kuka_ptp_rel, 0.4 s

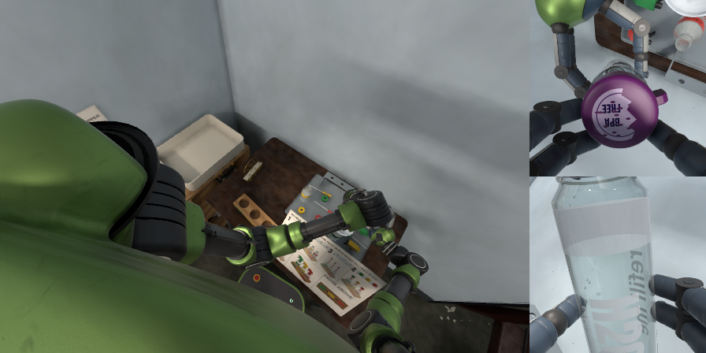R joints 24 5 66 79 -85 -62, 585 -203 290, 78 56 27, 28 -70 65, 49, tips 0 -34 145, 12 32 146, -12 33 146. L joints -46 16 100 -34 -100 -45, 537 -152 372, 54 -45 -71, 19 89 -41, 36, tips 0 28 143, 12 -31 146, -12 -18 144. Torso joints 803. Base. Camera 93 32 1043, 45 26 -86, 50 -87 0

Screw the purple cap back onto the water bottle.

R: PTP_REL {A1 0.00, A2 0.07, A3 -0.13, A4 0.00, A5 0.01, A6 -0.03}
R: GRIP(34.0)
L: PTP_REL {A1 -0.96, A2 -4.09, A3 1.60, A4 -8.08, A5 16.43, A6 -18.06}
L: GRIP(18.0)
L: SET_thumb({thumb_x 0.0, thumb_y -6.6, thumb_z -1.8})
L: SET_index({index_x 0.0, index_y 7.7, index_z -2.5})
L: SET_middle({middle_x 0.0, middle_y 5.7, middle_z -1.5})
